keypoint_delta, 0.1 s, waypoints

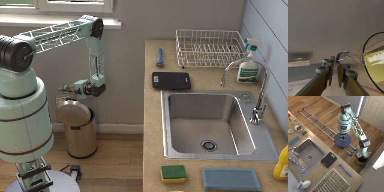R -577 1401 2052, -85 32 42, 22 94 -26, 9. Base. Camera 1954, 1 58 82, 100 -2 0

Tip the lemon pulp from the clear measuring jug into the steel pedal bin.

R525503501499478501489462506 B500500500
